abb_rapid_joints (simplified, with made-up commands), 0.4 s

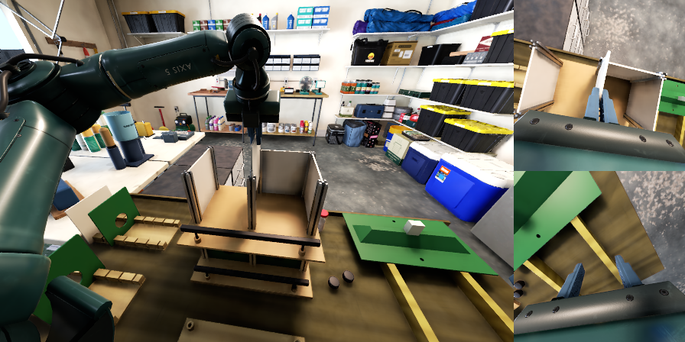R joints 98 63 -108 68 -83 81 16, 503 -497 155, 0 0 -100, -20 -98 0, 57. L joints 122 37 -93 97 -87 95 71, 509 171 417, 43 9 -90, 21 -98 0, 4. Torso joints 489. Base. Head 19 31. Camera 115 30 570, 81 28 -51, 33 -94 0
T_ROB_R: MoveAbsJ [97.5,63.4,-107.6,68.5,-82.8,81.2,15.5], v10, fine, tool0;
T_ROB_R: g_MoveTo 56.9;
T_ROB_L: MoveAbsJ [122.2,37.3,-93.4,97.2,-87.0,94.6,70.6], v10, fine, tool0;
T_ROB_L: g_MoveTo 4.0;
Set_torso [488.6];
Set_base [0.0,0.0,0.0];
Set_head [19.3,30.6];

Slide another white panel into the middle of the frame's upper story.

T_ROB_R: MoveAbsJ [97.6,63.4,-107.6,68.6,-82.9,81.2,15.6], v10, fine, tool0;
T_ROB_L: MoveAbsJ [117.0,33.8,-92.9,84.9,-75.9,100.2,63.7], v150, fine, tool0;
T_ROB_L: g_MoveTo 18.7;
